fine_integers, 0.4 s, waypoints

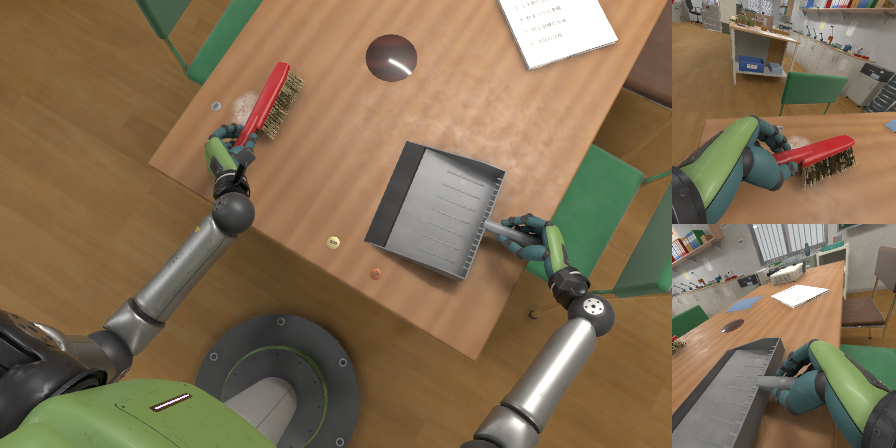R 641 -204 790, -12 78 -61, 99 16 1, 15, tips 15 31 124, 22 61 126, 4 62 126, -12 53 122, -27 55 109. L 499 336 805, 76 5 -65, 7 -100 0, 15, tips 19 -33 124, 21 -65 125, 5 -60 125, -13 -52 119, -22 -39 98. Camera 290 -46 1798, 16 12 -98, 58 -82 -1
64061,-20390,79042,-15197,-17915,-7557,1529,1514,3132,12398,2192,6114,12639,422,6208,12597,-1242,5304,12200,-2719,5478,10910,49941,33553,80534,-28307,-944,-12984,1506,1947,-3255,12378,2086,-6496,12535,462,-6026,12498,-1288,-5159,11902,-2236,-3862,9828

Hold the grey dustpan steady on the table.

64003,-20339,78992,-15439,-18200,-7303,33,2039,6945,10486,1927,3560,11529,468,4771,11951,-1231,5259,12185,-2708,5467,10909,49939,33563,81343,-28340,-956,-12892,53,1741,-6695,10682,2019,-4428,11760,505,-4820,11975,-1190,-4504,11553,-1618,-3153,9157
